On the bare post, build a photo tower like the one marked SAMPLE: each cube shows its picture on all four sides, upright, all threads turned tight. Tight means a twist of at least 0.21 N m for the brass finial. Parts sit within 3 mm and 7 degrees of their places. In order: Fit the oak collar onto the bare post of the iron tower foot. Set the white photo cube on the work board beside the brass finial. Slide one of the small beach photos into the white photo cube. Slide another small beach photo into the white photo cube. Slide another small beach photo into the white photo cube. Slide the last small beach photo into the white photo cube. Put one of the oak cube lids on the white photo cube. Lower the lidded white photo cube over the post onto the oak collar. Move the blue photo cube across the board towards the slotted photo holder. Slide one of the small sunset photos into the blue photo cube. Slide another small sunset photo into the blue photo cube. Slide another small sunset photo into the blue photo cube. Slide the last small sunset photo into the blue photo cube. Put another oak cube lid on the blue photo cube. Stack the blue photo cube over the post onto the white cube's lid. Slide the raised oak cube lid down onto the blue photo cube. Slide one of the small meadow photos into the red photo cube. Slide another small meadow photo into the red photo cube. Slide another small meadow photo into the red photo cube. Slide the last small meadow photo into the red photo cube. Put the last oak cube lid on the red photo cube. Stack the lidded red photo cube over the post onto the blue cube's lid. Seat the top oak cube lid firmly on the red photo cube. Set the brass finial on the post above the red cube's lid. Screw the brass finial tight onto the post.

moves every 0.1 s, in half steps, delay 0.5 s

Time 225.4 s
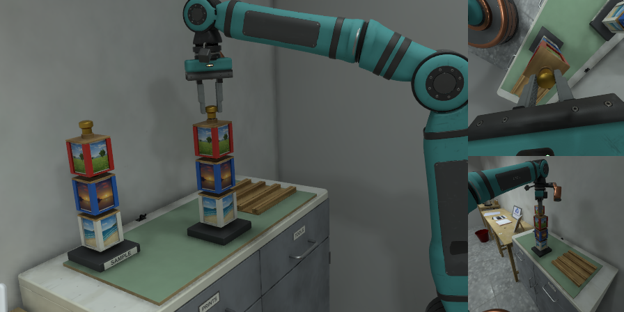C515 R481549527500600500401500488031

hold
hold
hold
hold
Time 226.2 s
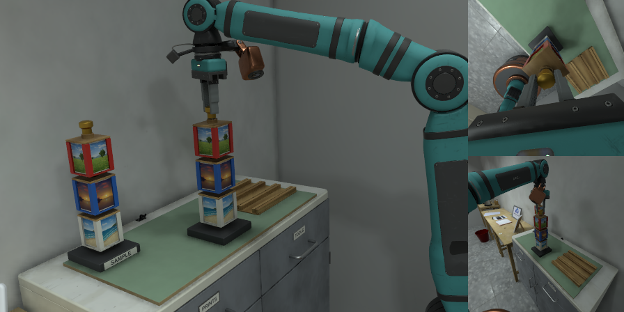C515 R480549527500600500455500589031

hold
R502498498500500500510
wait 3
R502498498500486500500
R502498498500446500500
R502498498500402500500
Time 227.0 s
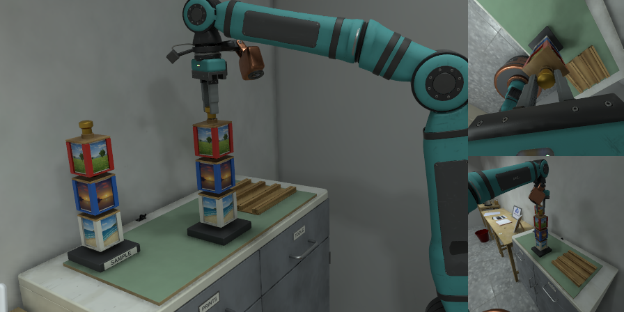C515 R480549527500600500456500590036

R502498498500368500500
R502498498500352500500
R502498498500346500500
R502498498500344500500
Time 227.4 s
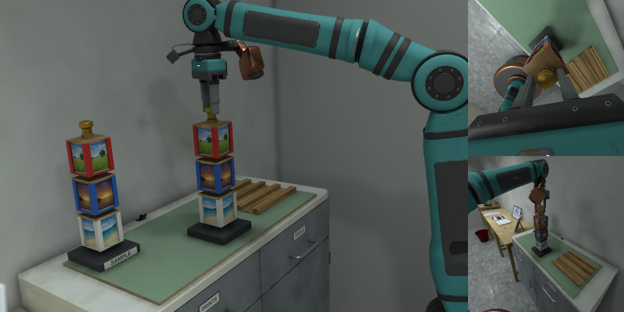C515 R480549527500600500454500589041

R502498498500344500500
R502498498500344502500
R502498500500344502500
R502498500500342502500
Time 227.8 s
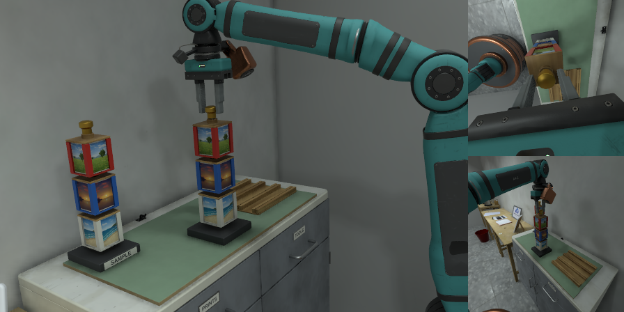C515 R480549527500600500410500543041

R502496500502342502500
R502498498500342500500
R502496498500344500500
R502498498500344500500
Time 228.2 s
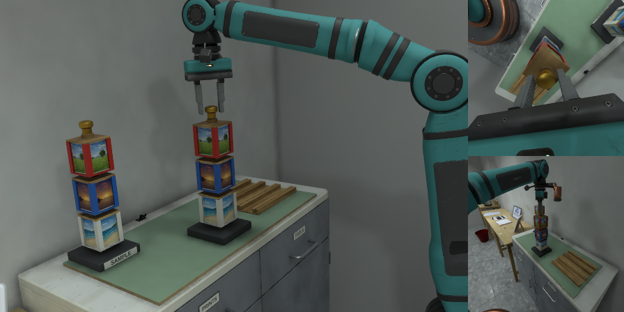C515 R480550526501600500406500465041

R502498498500344502500
R502498498500342502500
R504498499500342500500
R502498498500342500500
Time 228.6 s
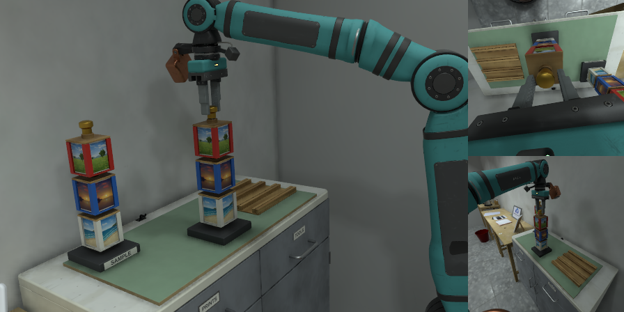C515 R480549527500600500462500407041

R502498500500344500500
R502498500500344500500
R502498500500344500500
R502498498500350500500
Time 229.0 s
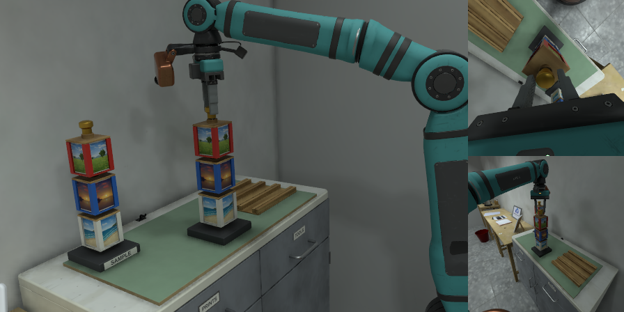C515 R481549527500600500541500409041

R502498498500366498500
R502496498500394498460
R502496498500432498500
R502498498500464500500
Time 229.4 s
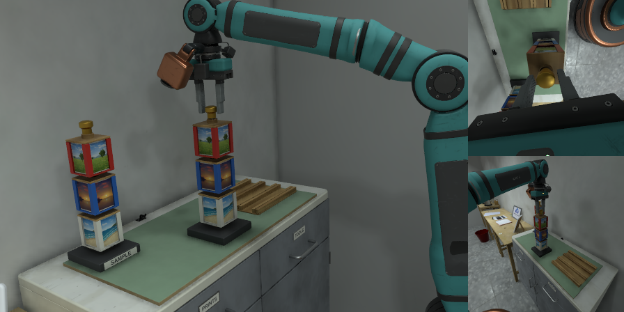C515 R481550527500600500595500467041

hold
R502498498500510500500
R502498498500554500500
R502498498500598500500
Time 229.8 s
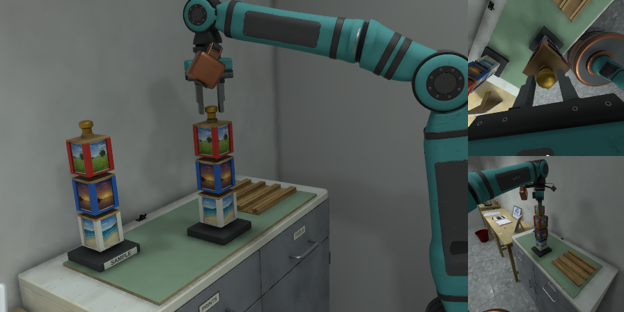C515 R481550527500600500594500534031

R502498498500632500500
R502498498500648500500
R502498498500654500500
R502498498500656500500
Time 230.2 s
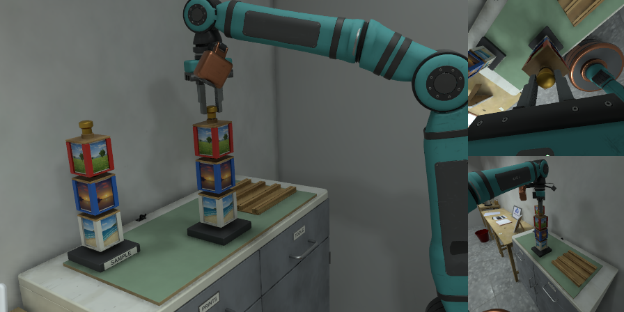C515 R481550527500600500591500541031

R502498498500656500500
R502498498500656500500
R502498498500658500500
R502498498500658500500
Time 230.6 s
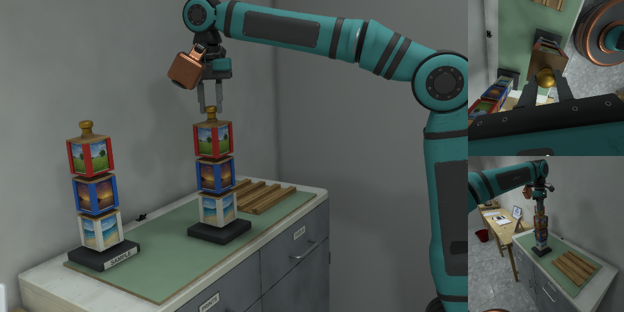C515 R481550527500600500598500478031

R502498498500658502500
R502498498500656500500
R502498498500656500500
R503498497500656500500
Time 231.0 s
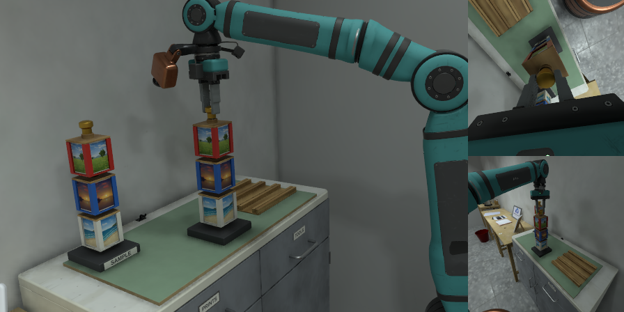C515 R480550527500600500552500414031

R503498497500658500500
R503498497500658500500
R503498497500658500500
R503498497500656500500
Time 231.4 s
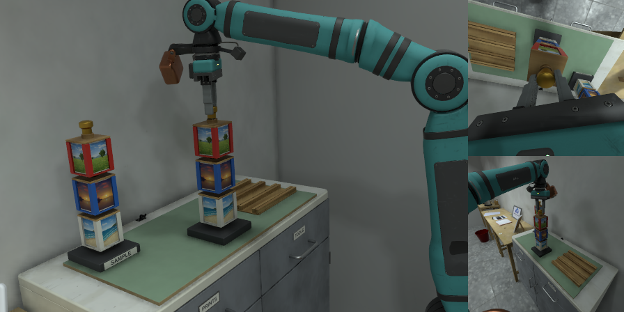C515 R480550527500600500473500404031

R503498497500656500500
R503498497500656500500
R503498497500658500500
R503498497500652500500
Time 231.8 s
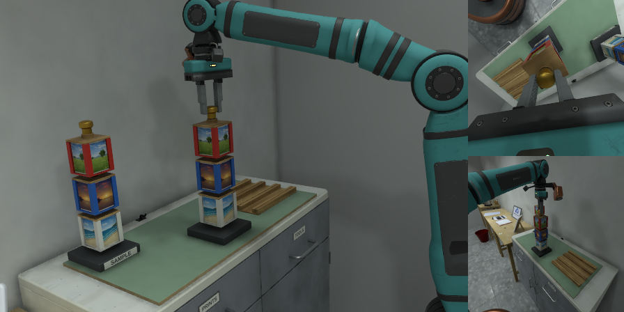C515 R480550527500600500411500454031

R501498496500634500500
R501498496500606500500
R501498496500568500500
hold
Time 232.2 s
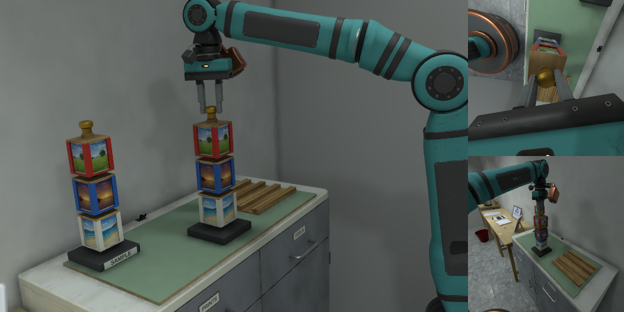C515 R481550527500600500406500533031

hold
hold
hold
hold
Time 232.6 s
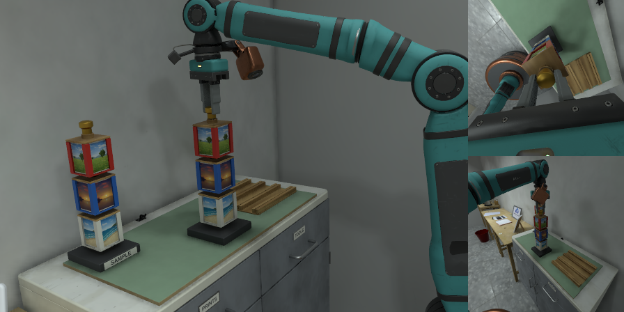C515 R481550527500600500447500585031

R502498498500500500500
hold
hold
hold
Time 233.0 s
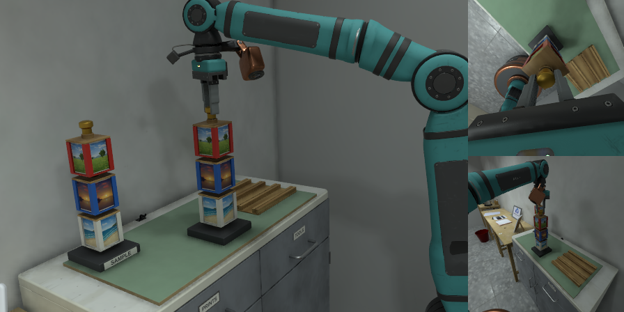C515 R481550527500600500457500590031

R502498498500500500510
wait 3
R502498498500492500500
R500498498500454502500
R500498498500410502500
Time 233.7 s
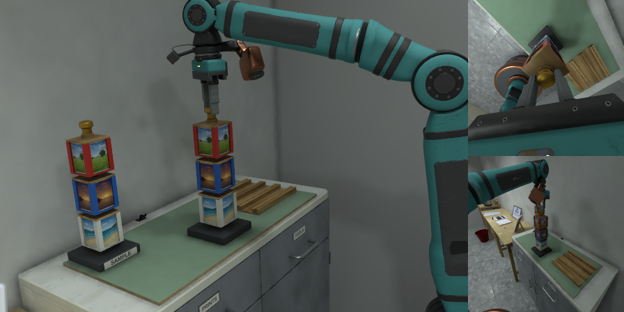C515 R481550527500600500457500590034

R500496498500372502500
R502496498500352500500
R502498498500346500500
R502498498500344500500
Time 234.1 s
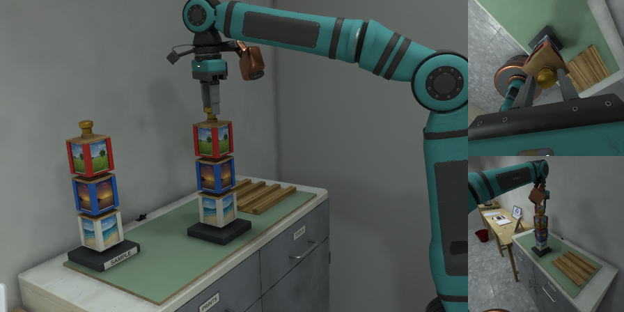C515 R481550527501600500455500590041

R502498498500344500500
R502498498502344500500
R502498498502342502500
R502498498500342502500
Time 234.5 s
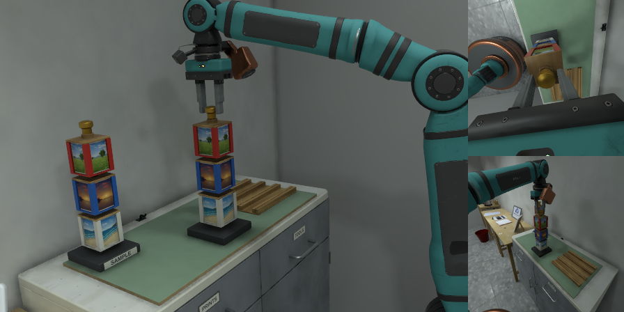C515 R481550527500600500412500547041

R502496498500342500500
R502498500500344500500
R502498500500344500500
R502498500500344500500
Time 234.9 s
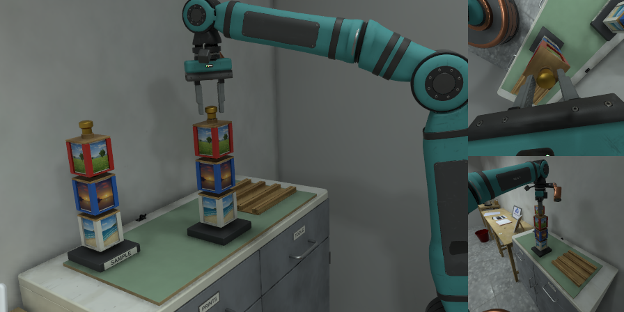C515 R481550527501600500405501469041

R502498498500342500500
R502498498500342500500
R502498498500342500500
R502496498498344500500
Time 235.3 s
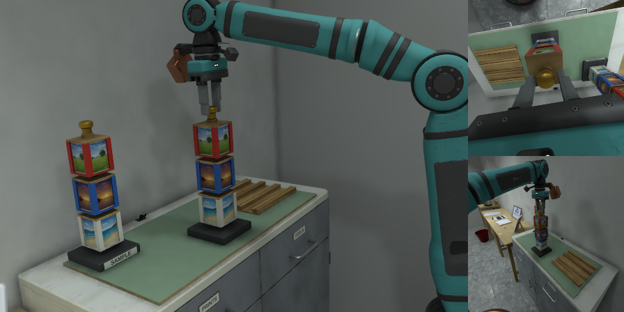C515 R481550527500600500458500409041

R502496498498344500500
R502498500498344500500
R502498500500342500500
R502498500500346500500
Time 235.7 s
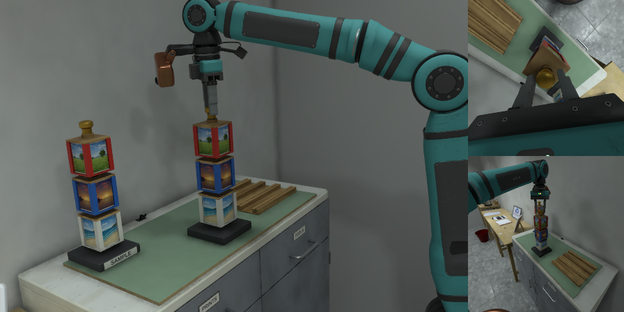C515 R481550527500600501538500407041

R502498498500362500500
R502498498500388500460
R502498498500426500500
R502498498500458500500
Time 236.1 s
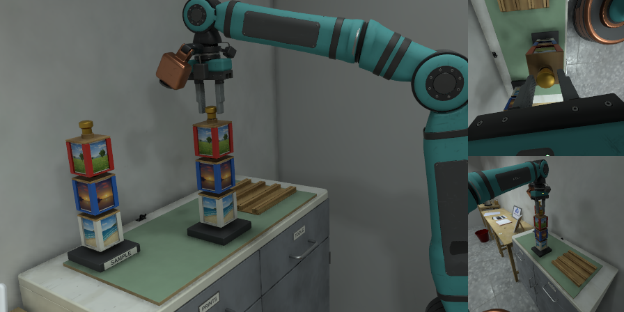C515 R481550527500600500593500464041

hold
R502498498500502500500
R502498498500544500500
R502498498500590500500
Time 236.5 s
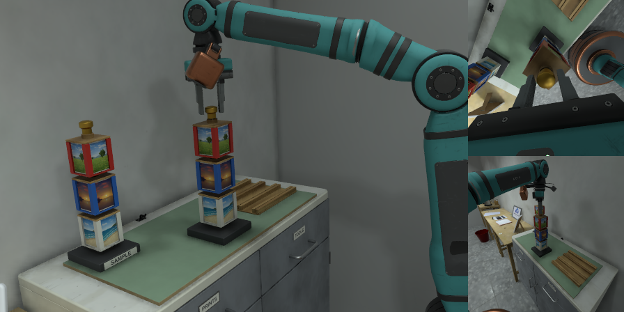C515 R481550527500600500595500532031

R502498498500628500500
R502498498500646500500
R502498498500654500500
R502498498500656500500
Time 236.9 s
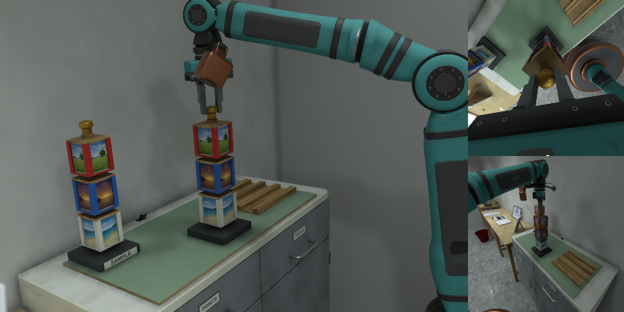C515 R481550527500600500591500542031

R502498498500656500500
R502498498500656500500
R502498498500656500500
R502498498500658500500
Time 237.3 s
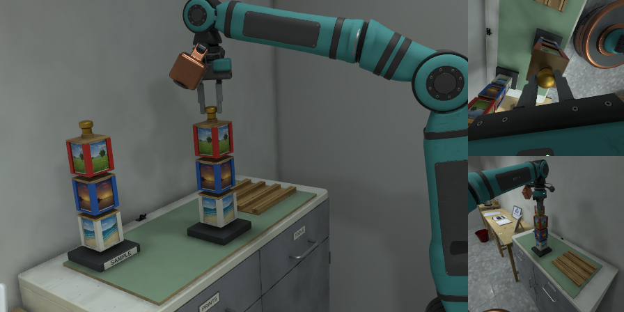C515 R481550527500600500598500482031

R502498498500658500500
R502498498500658502500
R502498498500658502500
R502498498500656500500
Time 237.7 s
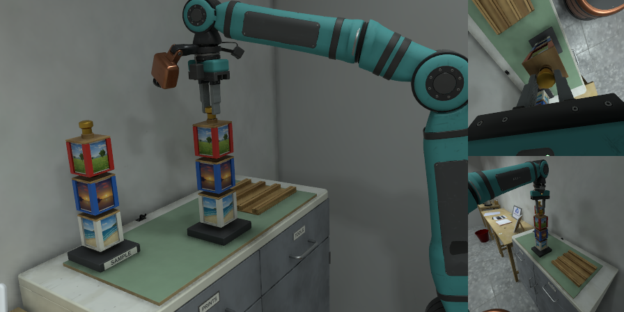C515 R481550527500600500555500417031

R502498498500656500500
R502498498500656500500
R502498498500658500500
R502498498500658500500
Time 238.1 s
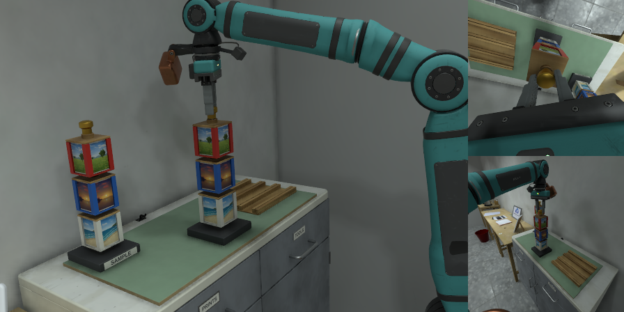C515 R480550527500600500477500403031

R502498498500658500500
R502498498500656500500
R502498498500656500500
R502498498500654500500
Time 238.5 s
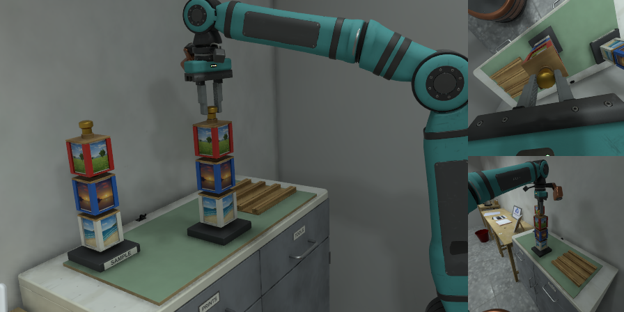C515 R481550527500600500413500450031

R502498498500638500500
R502498498500614500500
R502498498500576500500
hold
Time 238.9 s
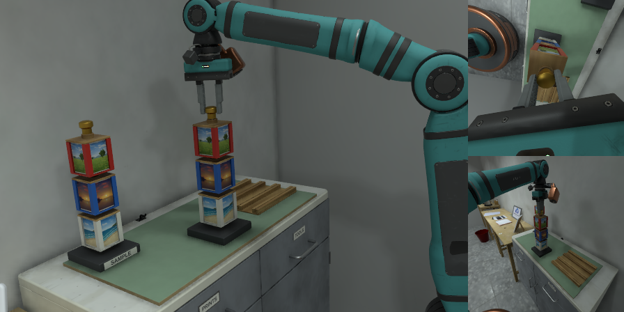C515 R481550527500600500404500529031

hold
hold
hold
hold
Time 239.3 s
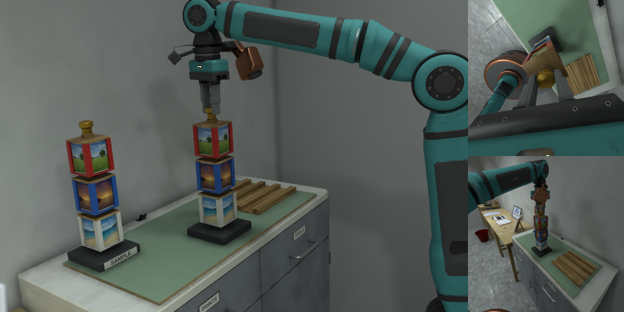C515 R481550527500600500446500584031

R502498498500500500510
hold
hold
hold
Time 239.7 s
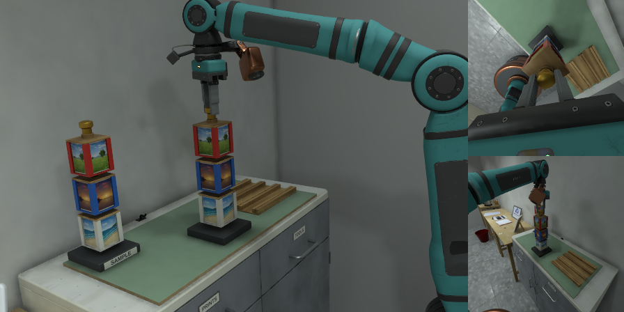C515 R481550527500600500456500590031

hold
R502498498500472500500
R502498498500428500500
R502498498500386500500
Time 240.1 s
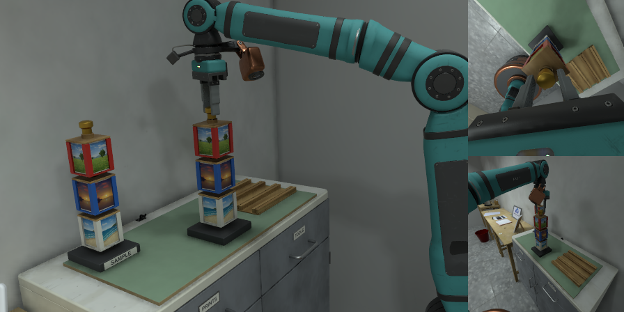C515 R481550527500600500456500590041

R502496498500360502500
R502496498500348502500
R502496498500344502500
R502498498500344500500
R502498498502344500500
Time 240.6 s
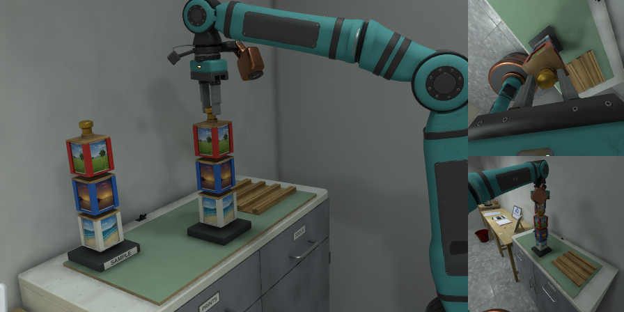C515 R481550527500600500441500581041

R502498500502344500500
R502498498500342500500
R502498498500342500500
R500498498500342500500
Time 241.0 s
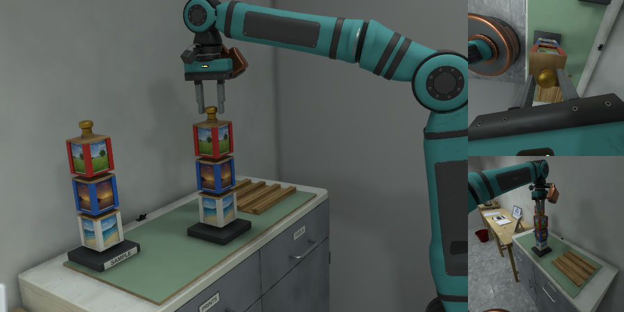C515 R481550527500600500401500516041

R502498498500344502500
R502498498500344502500
R502498500500344502500
R502498500500342500500
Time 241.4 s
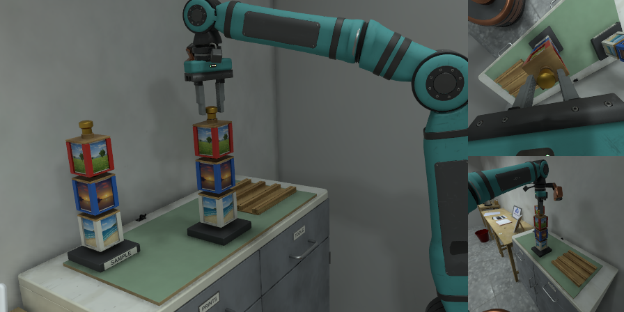C515 R481550527500600500420500440041

R502498500500342500500
R502498498500342500500
R502496498500344500500
R502496498500344500500
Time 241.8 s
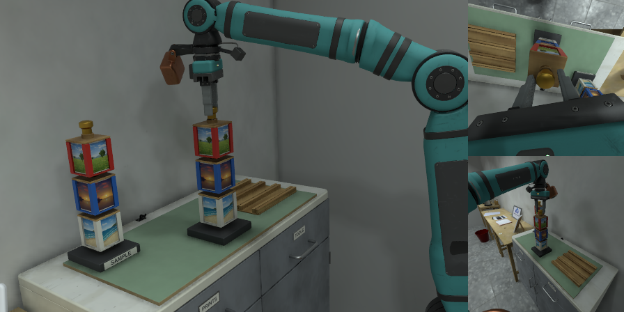C515 R481550527500600500489500401041

R502498498500344500500
R502498498500342500500
R502498498500356500500
R502498500500374498460
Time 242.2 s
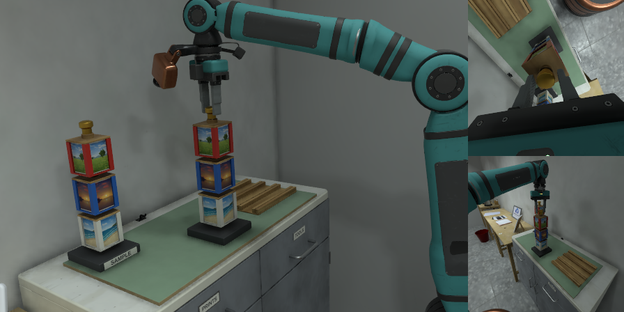C515 R481550527500600500565500424041

R502498500500410498500
R502498500500446498500
hold
hold
